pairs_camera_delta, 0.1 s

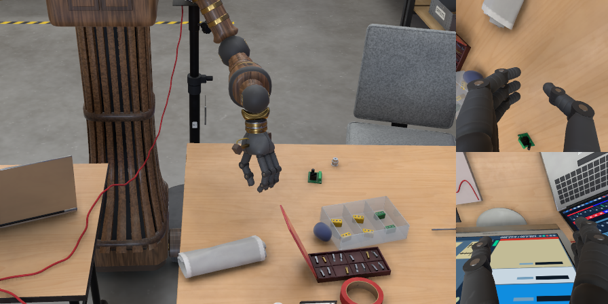R -803 24 1451, -3 83 56, 100 -1 7, 126, tips 0 -75 145, 23 74 147, 0 74 147, -23 74 147. L 84 83 1654, 5 96 28, -71 -16 69, 35, tips 0 27 145, 23 -26 147, 0 -26 147, -23 -26 147. Camera 1085, 3 -83 -56

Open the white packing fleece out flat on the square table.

R: position x=+0 y=+0 z=+0 | L: position x=-40 y=+17 z=-27 rotation rx=-3.8 ry=+8.0 rz=-0.5 grip=+1 thumb thumb_x=+0 thumb_y=+1 thumb_z=+0 index index_x=+0 index_y=+0 index_z=+0 middle middle_x=+0 middle_y=+0 middle_z=-1 ring ring_x=+0 ring_y=+0 ring_z=+0
